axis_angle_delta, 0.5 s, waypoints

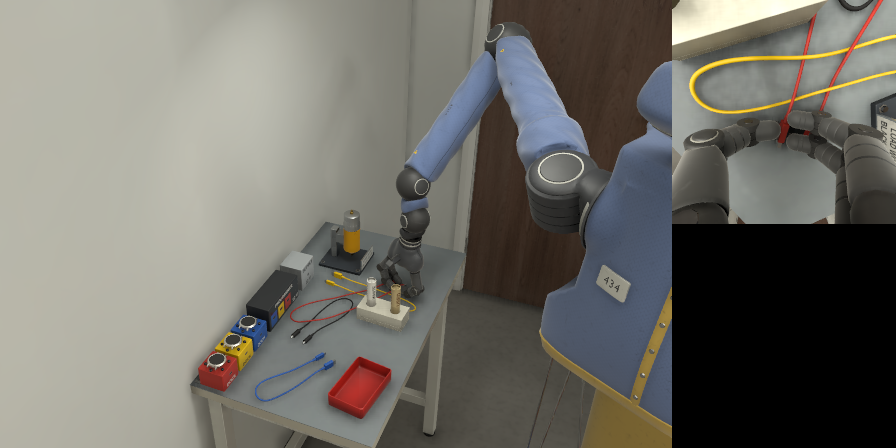R 56 -716 8, 2 -18 -98, 10 -98 18, 7, tips 0 -16 159, 15 13 160, -15 14 160. Base. Camera 1133 431 1243, -50 -67 -54, -79 61 -2

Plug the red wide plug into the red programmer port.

position: 0.1 0.0 -0.1; rotation: 0.25 -0.43 0.87 0.7; gripper: 0.0; thumb: 0.0 0.5 -0.2; index: 0.0 -0.5 -0.1; middle: 0.0 -0.5 -0.1
base: 0.0 0.1 0.0
